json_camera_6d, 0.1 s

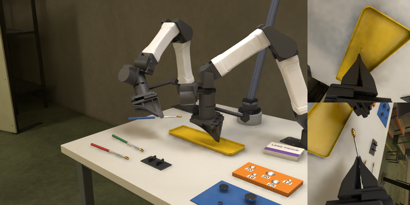R 29 47 1264, 26 83 -49, -13 -47 -87, 4. L 228 131 1215, 7 83 55, -55 49 -68, 0. Camera 498, -4 -96 -28
{"right": {"position": [0.029, 0.047, 1.264], "rotation": [0.957, -0.291, 0.011, -0.134, -0.473, -0.871], "gripper": 0.004}, "left": {"position": [0.228, 0.131, 1.215], "rotation": [0.834, 0.255, -0.489, -0.548, 0.490, -0.678], "gripper": 0.000}}

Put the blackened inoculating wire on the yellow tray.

{"right": {"position": [0.029, 0.047, 1.264], "rotation": [0.957, -0.291, 0.011, -0.134, -0.473, -0.871], "gripper": 0.000}, "left": {"position": [0.230, 0.135, 1.216], "rotation": [0.834, 0.253, -0.491, -0.548, 0.492, -0.677], "gripper": 0.000}}
